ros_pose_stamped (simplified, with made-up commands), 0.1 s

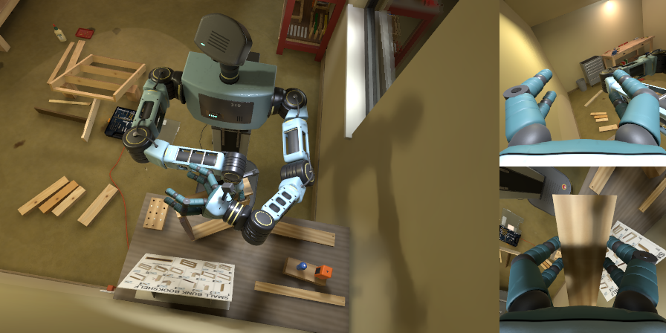R 392 68 441, 1 -1 -100, 87 48 0, 56, tips 19 -34 130, 19 38 131, -19 37 131, -19 -35 131. L 496 -49 744, -35 -93 7, -88 30 -37, 85, tips 19 50 131, 19 -51 131, -19 -51 131, -19 50 131. Base. Camera 733 99 1441, -41 2 -91, -13 99 8
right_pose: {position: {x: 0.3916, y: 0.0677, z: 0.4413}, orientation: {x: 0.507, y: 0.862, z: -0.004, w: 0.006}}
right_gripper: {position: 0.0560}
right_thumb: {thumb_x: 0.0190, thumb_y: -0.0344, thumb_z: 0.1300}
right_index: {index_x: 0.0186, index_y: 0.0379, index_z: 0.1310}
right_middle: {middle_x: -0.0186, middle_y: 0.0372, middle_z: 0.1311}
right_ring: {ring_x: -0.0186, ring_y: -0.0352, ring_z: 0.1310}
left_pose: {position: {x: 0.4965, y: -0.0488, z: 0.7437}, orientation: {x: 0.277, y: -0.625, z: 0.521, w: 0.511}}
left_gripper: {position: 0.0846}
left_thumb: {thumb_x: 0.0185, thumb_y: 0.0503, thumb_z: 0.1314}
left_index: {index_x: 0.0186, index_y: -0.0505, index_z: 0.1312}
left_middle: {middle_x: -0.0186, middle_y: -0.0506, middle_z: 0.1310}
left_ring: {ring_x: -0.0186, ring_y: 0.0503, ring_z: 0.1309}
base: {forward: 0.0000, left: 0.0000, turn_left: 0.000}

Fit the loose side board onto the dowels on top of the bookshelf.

right_pose: {position: {x: 0.4004, y: 0.0730, z: 0.4347}, orientation: {x: 0.508, y: 0.862, z: -0.002, w: 0.008}}
right_gripper: {position: 0.0411}
right_thumb: {thumb_x: 0.0188, thumb_y: 0.0087, thumb_z: 0.1110}
right_index: {index_x: 0.0196, index_y: -0.0251, index_z: 0.0891}
right_middle: {middle_x: -0.0176, middle_y: -0.0258, middle_z: 0.0882}
right_ring: {ring_x: -0.0176, ring_y: 0.0249, ring_z: 0.0900}
left_pose: {position: {x: 0.4962, y: -0.0489, z: 0.7438}, orientation: {x: 0.277, y: -0.625, z: 0.521, w: 0.511}}
left_gripper: {position: 0.0844}
left_thumb: {thumb_x: 0.0186, thumb_y: 0.0503, thumb_z: 0.1315}
left_index: {index_x: 0.0186, index_y: -0.0502, index_z: 0.1313}
left_middle: {middle_x: -0.0186, middle_y: -0.0507, middle_z: 0.1309}
left_ring: {ring_x: -0.0186, ring_y: 0.0506, ring_z: 0.1309}
base: {forward: 0.0001, left: -0.0001, turn_left: 0.000}
